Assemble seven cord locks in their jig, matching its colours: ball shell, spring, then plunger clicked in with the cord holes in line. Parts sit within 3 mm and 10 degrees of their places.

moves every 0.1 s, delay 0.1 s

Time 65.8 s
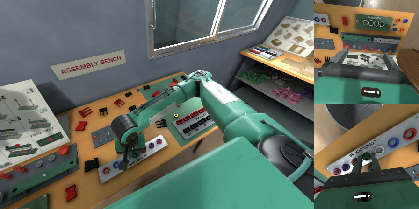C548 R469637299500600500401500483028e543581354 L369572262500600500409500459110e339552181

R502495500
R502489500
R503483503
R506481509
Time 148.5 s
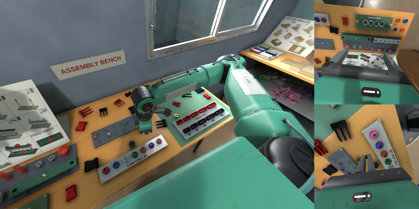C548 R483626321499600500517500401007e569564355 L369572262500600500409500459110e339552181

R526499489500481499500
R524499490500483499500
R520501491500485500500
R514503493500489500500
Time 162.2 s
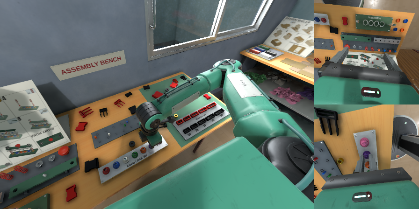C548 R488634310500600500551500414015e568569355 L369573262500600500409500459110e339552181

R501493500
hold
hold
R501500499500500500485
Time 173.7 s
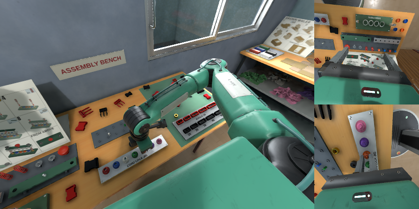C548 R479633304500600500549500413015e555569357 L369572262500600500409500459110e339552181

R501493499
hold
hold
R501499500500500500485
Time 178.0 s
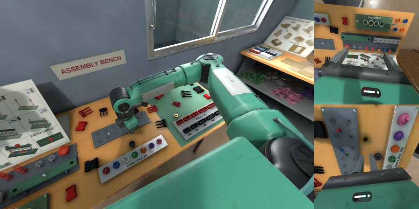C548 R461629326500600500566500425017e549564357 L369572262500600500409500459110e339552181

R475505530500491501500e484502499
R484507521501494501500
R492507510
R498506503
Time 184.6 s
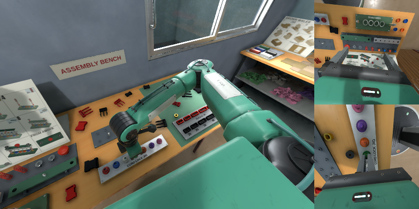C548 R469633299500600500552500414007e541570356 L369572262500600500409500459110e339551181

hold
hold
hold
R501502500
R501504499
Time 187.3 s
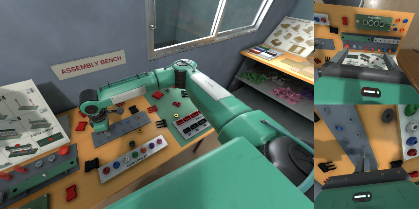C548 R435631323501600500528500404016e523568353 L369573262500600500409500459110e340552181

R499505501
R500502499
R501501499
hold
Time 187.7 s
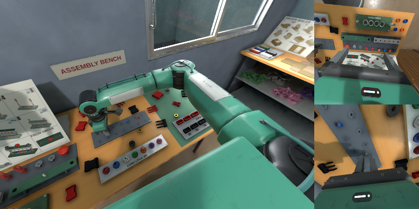C548 R433633324500600500527500404016e521568353 L369572262500600500409500459110e339551181

hold
hold
R501501500500501500500
R502504500500503500500
R502506500
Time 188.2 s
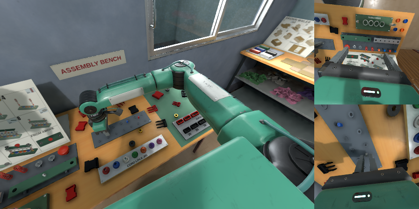C548 R433633325500600500526500403016e522569353 L369572262500600500409500459110e339552181

R502507500500502500500
R501505500
hold
R501500499
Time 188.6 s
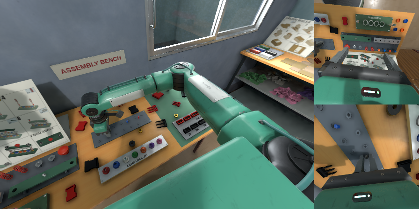C548 R433636325500600500523500403016e522571352 L369572262500600500409500459110e339552181

R501499499501500500484
R501499500
R501499500
hold
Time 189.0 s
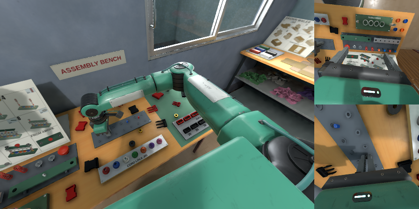C548 R433637325500600501523500403007e521570352 L369572262500600500409500459110e339552181

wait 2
R501495500
R501489499
R503481497500499501500
R507476493500498500500
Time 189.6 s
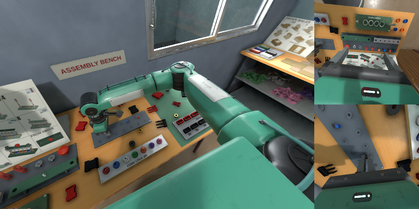C548 R433635325500600501523500403007e521570352 L369572262500600500409500459110e340552181

R516479482500495500500
R525486471500492500500e511492504
R532493465499491500500e513495504
R534498462499490500500
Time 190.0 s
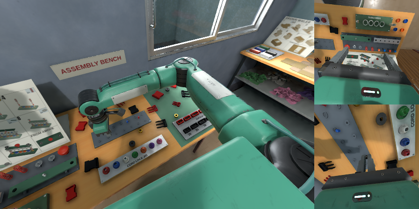C548 R439627317500600501530501405007e525566354 L369572262500600500409500459110e340552181

R535500461500489500500
R533499463500490499500
R528500468499492499500
R522502475499493500500
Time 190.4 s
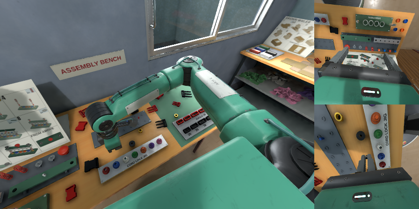C548 R453626301500600501544501410007e529566355 L369572262500600500409500459110e339552181

R515504483500495500500
R509504491
R504503496
R502503498
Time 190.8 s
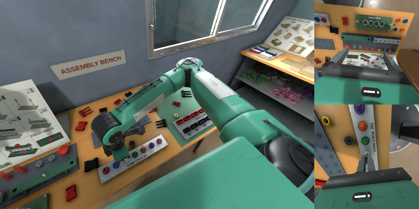C548 R460628294500600501550501414007e529567355 L369572262500600500409500459110e339552181

R501502499500499500500
hold
hold
R501500500500501500500
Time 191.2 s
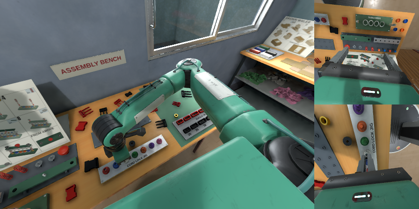C548 R460629293500600500551500414007e529568355 L369572262500600500409500459110e339552181

R501502500
R501504500500501500500
R501505499
R501504499
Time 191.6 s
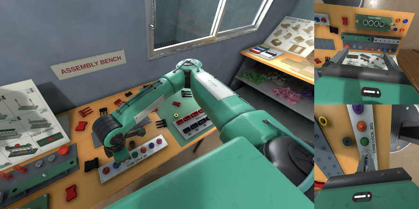C548 R460630293500600500550500413007e529569355 L369572262500600500409500459110e339552181

R501504499
R501504500
R501505500
R501506500
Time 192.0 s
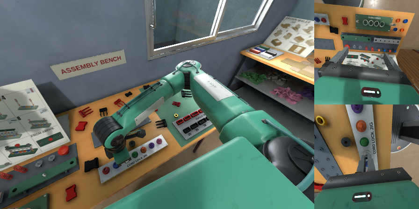C548 R460632293500600500550500413007e529570354 L369572262500600500409500459110e339552181

R502507499
R502510499
R502512499
R502513500
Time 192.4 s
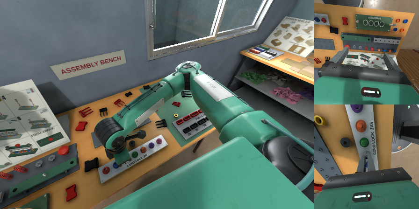C548 R460634294500600501550501413007e529571355 L369572262500600500409500459110e339552181

R502514500499501500500
R502514500
hold
R502510500500500499500
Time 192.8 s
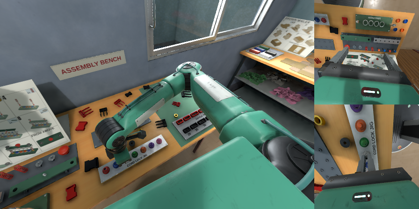C548 R459634294499600500549501413007e529571355 L369573262500600500409500459110e339552182

R502507500
R502502500
R502498500
R502496500
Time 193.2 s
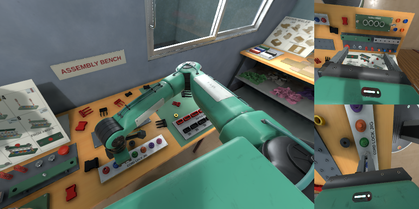C548 R460634293500600500549500413007e529571355 L369572262500600500409500459110e339552181

R502495499
hold
hold
hold
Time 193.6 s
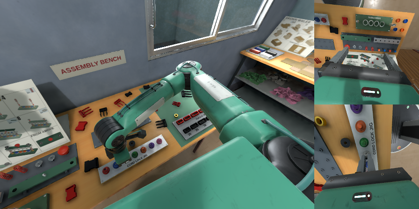C548 R460632293500600500549500413007e529570354 L369572262500600500409500459110e339552181

R501502500
R501504500e500500500
Re499497500
R501500500500500500510
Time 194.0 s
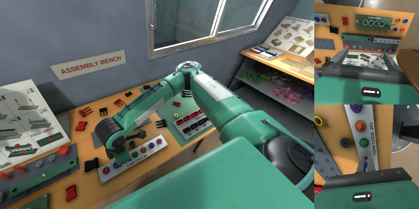C548 R460634293500600500549500413007e529571354 L369572262500600500409500459110e339552181

R501500500500500500509
hold
hold
hold
R501499499
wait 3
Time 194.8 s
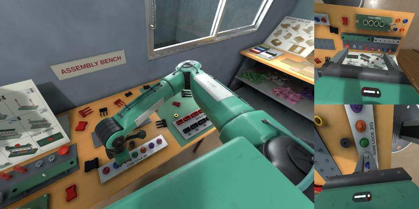C548 R460634293500600500549500413016e529570354 L369572262500600500409500459110e339552181

R501495499
R501491500
R501489502500501500500
R500490507500503500500
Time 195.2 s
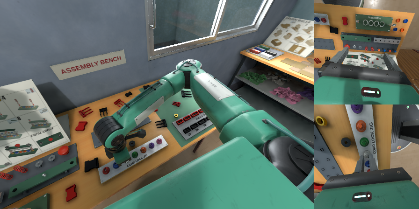C548 R460632293500600500549500413016e529569355 L369572262500600500409500459110e339552181

R499493519500508500500
R497497532500513500500
R495499540500516500500
R494500544501518500500
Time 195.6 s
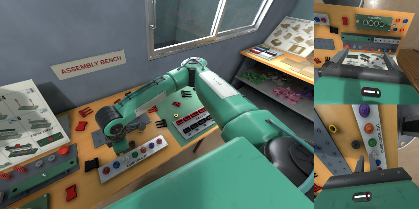C548 R459629304500600500536500407016e534567356 L369572262500600500409500459110e339552181

R495500544501518500500
R495500544501518501500
R495500544500518501500
R495499545500519500500
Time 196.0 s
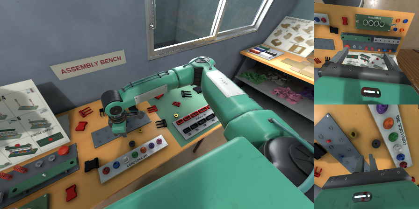C548 R456629323500600500510500401016e542567357 L369572262500600500409500459110e339552181

R495500542501518500500e506496501
R495503537501516500500
R497505528500511500500
R498507518500507500500
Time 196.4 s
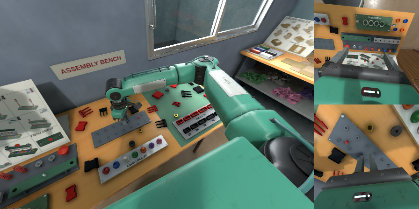C548 R454630340500600500485500401016e545566357 L369572262500600500409500459110e339552181

R500507508501504501500
R501506502
hold
R501501500
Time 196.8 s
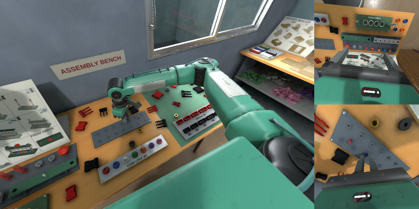C548 R453633344500600500480500402016e545568357 L369572262500600500409500459110e339552181

hold
R501500499
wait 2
R501501499
R502504499
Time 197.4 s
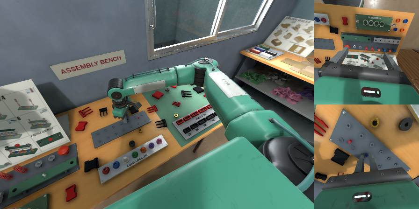C548 R453633344500600500480500402016e545568357 L369572262500600500409500459110e339552181

R502506499
R501506500
R501504500
R501502499
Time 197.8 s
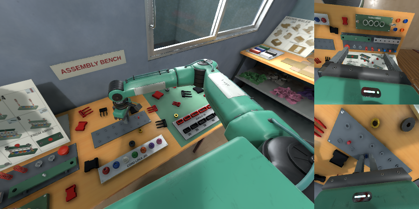C548 R453636344500600500480500402016e545570356 L369572262500600500409500459110e339552181

hold
hold
R501499500500500500484
hold
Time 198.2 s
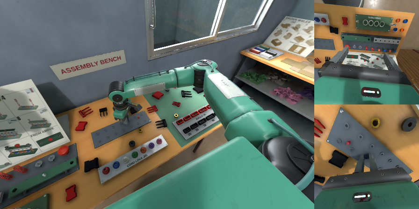C548 R453637343500600500480500402016e545570356 L369572262500600500409500459110e339552181

hold
hold
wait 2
R501494499
R501488499
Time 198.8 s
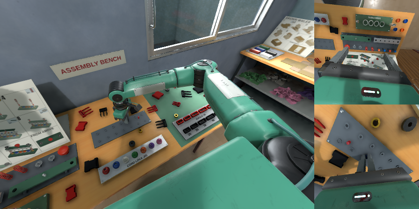C548 R453637344500600500480500402007e545570356 L369572262500600500409500459110e339552181

R501480495500498500500
R501475489500496500500
R500480474500490500500e494488501
R499488459500485500500
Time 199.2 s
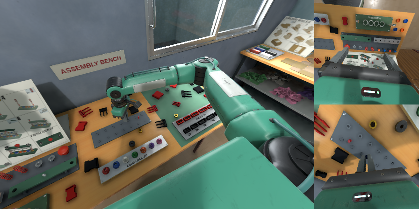C548 R453629341500600501483500401007e545567357 L369572262500600500409500459110e339552181

R499494451500482500500
R499498449499481500500
R499500449499481500500
R499500449500481500500
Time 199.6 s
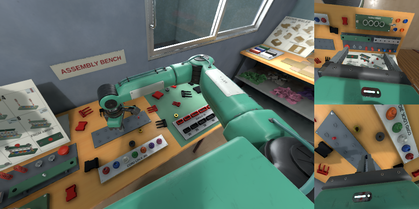C548 R452626322500600500508501400007e539565357 L369572262500600500409500459110e339552181

R499499450500481500500e472500495
R500499451500482500500e471499494
R500500456499484500500
R500501462499486500500
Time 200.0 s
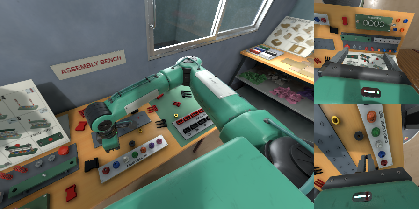C548 R451626300500600501536501407007e527566354 L369572262500600500409500459110e339552181

R500502474500490500500
R500504484500494500500
R501504492
R501503497
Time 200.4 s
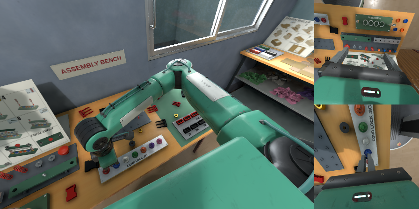C548 R451628288500600500550500413007e518567352 L369572262500600500409500459110e340552181

R501502500
hold
hold
R501499499
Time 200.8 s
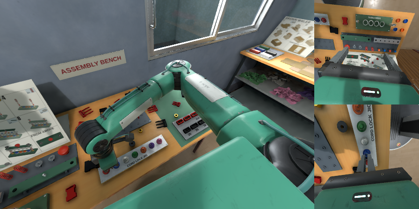C548 R451629288500600500550500413007e518568351 L369572262500600500409500459110e339552181

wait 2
R501501500
R501502500
R501503499
R501504499
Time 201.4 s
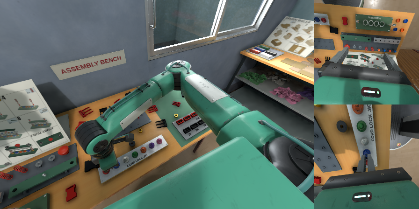C548 R450630288500600500550500413007e518568351 L369572262500600500409500459110e339552181

R501505500
R501504500
R501504500
R501505499
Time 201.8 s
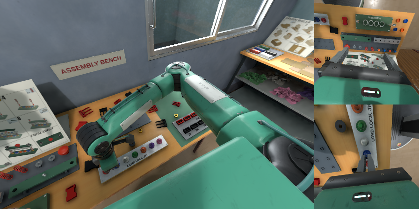C548 R450632288500600500550500413007e518570351 L369572262500600500409500459110e339552181

R502507499
R502507500
R502510500
R501512500
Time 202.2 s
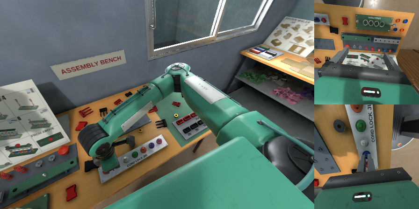C548 R450633288500600500550500414007e518571351 L369572262500600500409500459110e339552181

R501513500
R501514500
hold
hold
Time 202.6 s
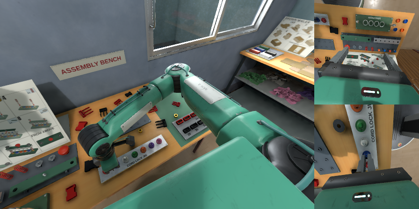C548 R450634288500600500550501414007e517571352 L369573262500600500409500459110e339552182

R502510500
R502507500
R502502500
R502497500
R502496500
